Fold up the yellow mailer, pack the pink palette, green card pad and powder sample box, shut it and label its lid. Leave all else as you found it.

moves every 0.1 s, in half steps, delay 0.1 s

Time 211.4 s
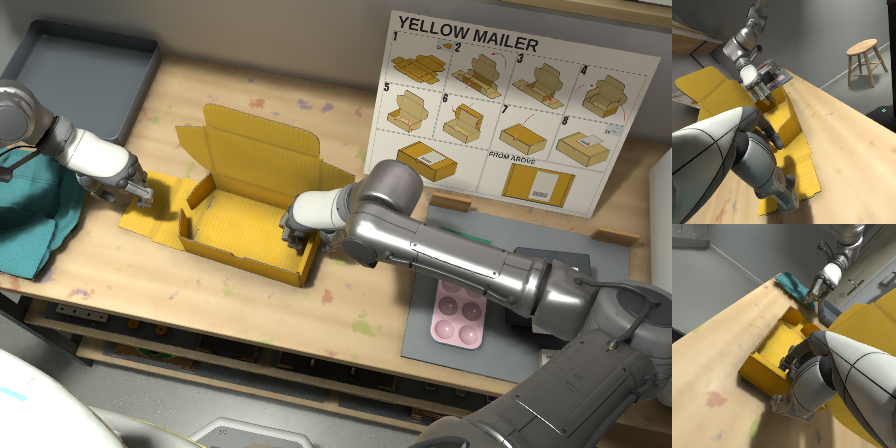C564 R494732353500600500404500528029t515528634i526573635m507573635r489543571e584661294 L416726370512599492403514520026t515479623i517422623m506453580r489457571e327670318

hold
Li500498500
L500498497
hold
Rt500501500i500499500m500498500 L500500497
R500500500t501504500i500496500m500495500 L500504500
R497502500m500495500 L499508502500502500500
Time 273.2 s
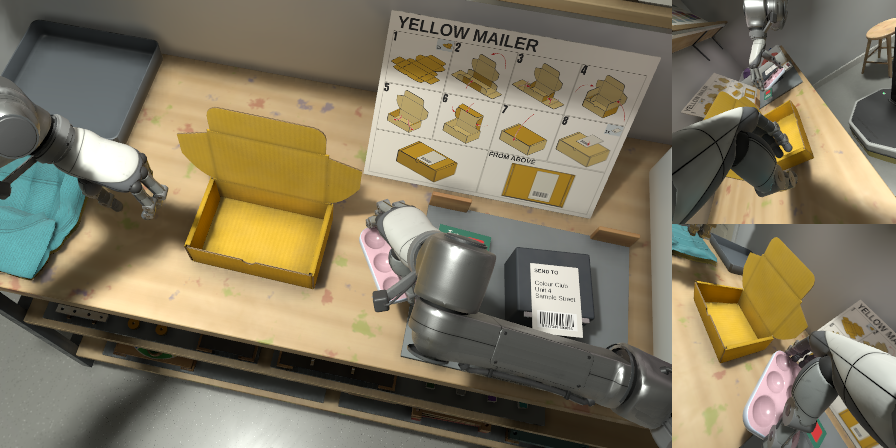C564 R521710338501600500462500592104t508485631i525620632m507617634r489614630e608676276 L427701355500600500400500505029t515472634i526427636m507427635r490456571e354646287

R430498523500462503500t500525503
R432500521502462501500t500524503
R432504521502462501500t500524503
R432508524500462503500t500525503
R434510525500462503500t500525503
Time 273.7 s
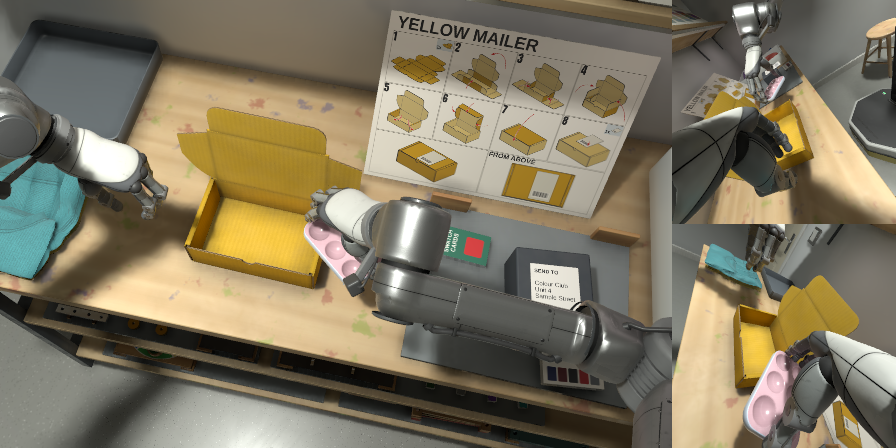C564 R502711345501600500432501574104t508485631i525620632m507617634r489614630e598671288 L427701355500600500400500505029t515472634i526427636m507427635r490456571e354646287

R432512524500460503500t500525503
R432512527502460501500t500525503
R432514527502462501500t500525503
R432514527502462501500t500525503m499487501
R434514525500462503500t500524503
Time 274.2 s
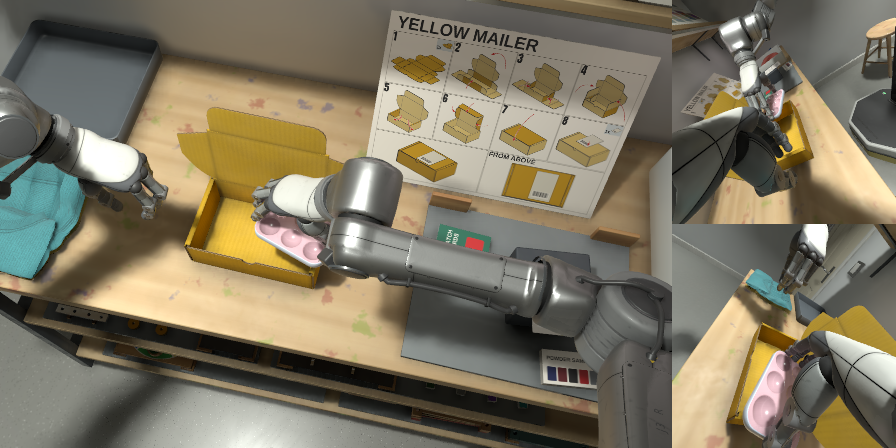C564 R484715352501600500411501545104t508485631i525620632m507617634r489614630e584664300 L427701355500600500400500505029t515472634i526427636m507427635r490456571e354646287

R435514526500462503500t500524503
R439512524502464501500t500524503
R461506516502478501500t500524503e448478523
R485500504502492501500t500524503m498487501
Rt500524503
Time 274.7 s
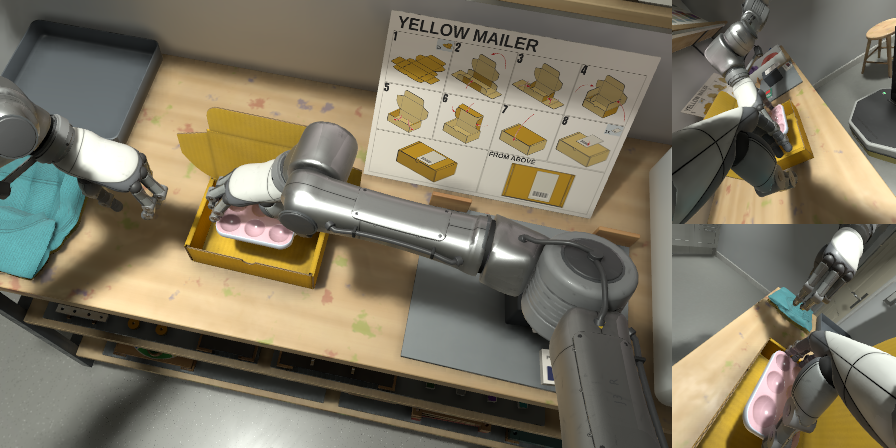C564 R472718357501600500403501522104t508485631i525620632m507617634r489614630e571658307 L426701355500600500400500505029t515472634i526427636m507427635r490456571e354646287

Rt500524503
Rt500524503r500495501
Rt500524503
R501514498t500524503
R503540500t500525503r501496501
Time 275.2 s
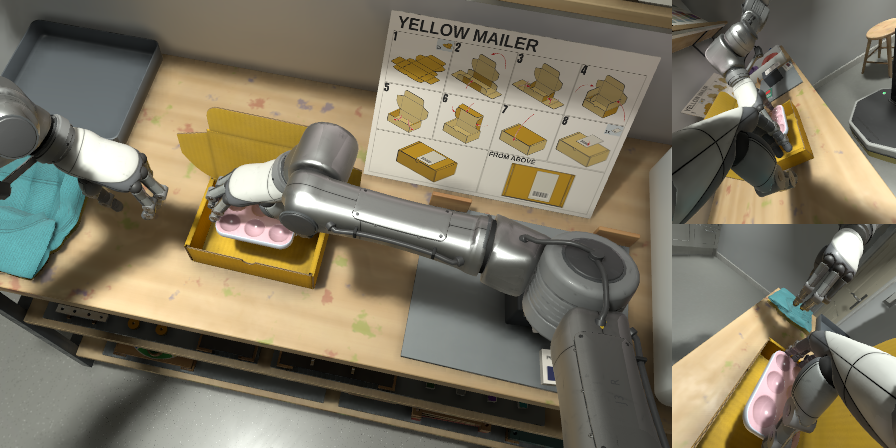C564 R472718357500600500403500522104t508485631i525620632m507617634r489614630e571658307 L427701355500600500400500505029t515472634i526427636m507427635r490456571e354646287

R503560500t500525503 L502498497
R503566500t500524503
R503560500t500524503
R501554498t500524503
R501542498502502501500t500524503r500496501
